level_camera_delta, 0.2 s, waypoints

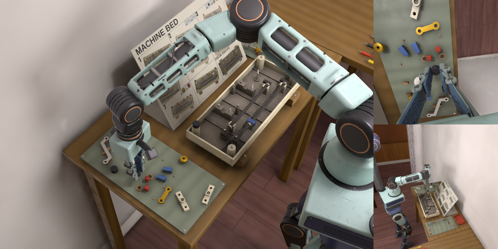R -148 1039 638, -1 100 0, -50 0 -87, 19. Base. Camera 1093, -1 79 61, 100 1 0

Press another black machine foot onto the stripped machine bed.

R539469507500501499481 B500500500
